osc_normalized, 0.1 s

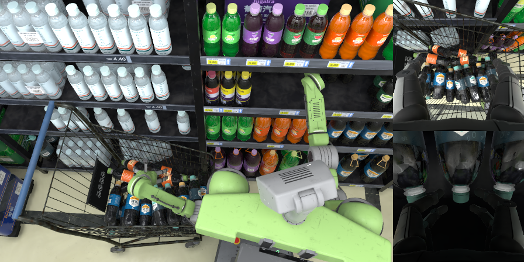R 884 24 1273, 98 21 0, -21 98 0, 57, tips 19 -35 147, 18 38 146, -18 31 146, -18 -31 146. L 208 586 953, 53 16 -83, 20 -98 -6, 126, tips 18 74 147, 18 -74 147, -18 -74 147, -18 74 147. Base. Camera -257 151 2432, 44 17 -88, 27 -96 -5

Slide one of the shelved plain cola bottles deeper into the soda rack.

[-0.007, 0.001, 0.002, 0.000, 0.000, 0.000, 0.13, 0.000, 0.000, 0.000, 0.000, 0.000, 0.000, 0.000, 0.000, 0.000, 0.000, 0.000, 0.000, 0.000, 0.000, 0.000, 0.000, 0.000, 0.000, -1.00, 0.000, 0.000, 0.000, 0.000, 0.000, 0.000, 0.000, 0.000, 0.000, 0.000, 0.000, 0.000, 0.000, 0.000, 0.000]
